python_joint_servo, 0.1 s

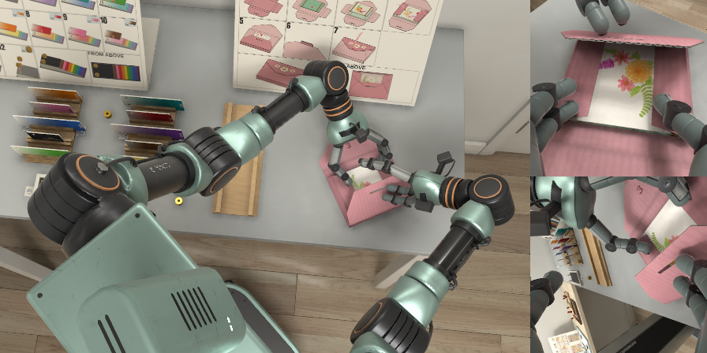R joints 39 -10 48 44 -101 79, 535 34 115, -31 75 -59, 22 -55 -81, 107, tips 0 -63 145, 12 61 147, -12 61 147. L joints 33 1 47 48 -90 -20, 555 78 31, -11 -73 -67, -97 22 -9, 72, tips 0 42 145, 12 -47 147, -12 -47 146. Torso joints 775. Base. Camera 112 -83 1308, 20 22 -95, 75 -67 0
right.servo_j([0.687, -0.176, 0.830, 0.776, -1.760, 1.371])
right.gripper.move(0.107)
right.move_thumb(0.000, -0.063, 0.145)
right.move_index(0.012, 0.061, 0.147)
right.move_middle(-0.012, 0.061, 0.147)
left.servo_j([0.582, 0.022, 0.819, 0.840, -1.570, -0.357])
left.gripper.move(0.072)
left.move_thumb(0.000, 0.042, 0.145)
left.move_index(0.012, -0.047, 0.147)
left.move_middle(-0.012, -0.047, 0.146)
torso.move(0.775)
base.move(0.000, 0.000, 0.000)

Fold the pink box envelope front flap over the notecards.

right.servo_j([0.685, -0.177, 0.830, 0.775, -1.757, 1.371])
right.move_index(0.012, 0.062, 0.147)
right.move_middle(-0.012, 0.062, 0.147)
left.servo_j([0.578, 0.022, 0.812, 0.834, -1.565, -0.362])
left.gripper.move(0.080)
left.move_thumb(0.000, 0.049, 0.145)
left.move_index(0.012, -0.048, 0.147)
left.move_middle(-0.012, -0.048, 0.146)
